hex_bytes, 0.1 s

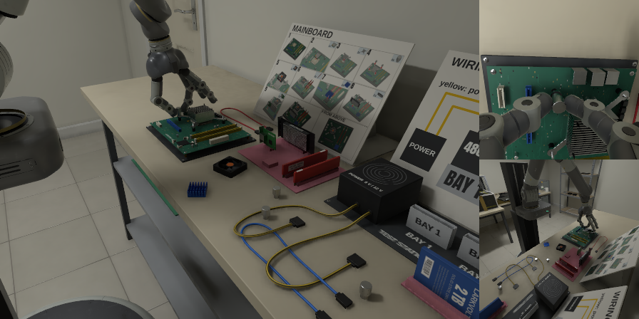R -189 375 1029, 14 99 9, 83 -16 54, 11, tips 0 -20 175, 30 99 175, 0 15 178, -30 101 174. Camera 434, -1 47 88, 100 2 0

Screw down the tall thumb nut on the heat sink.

800800800800800800EF38007D980D8008127EF80083380D8008227F7
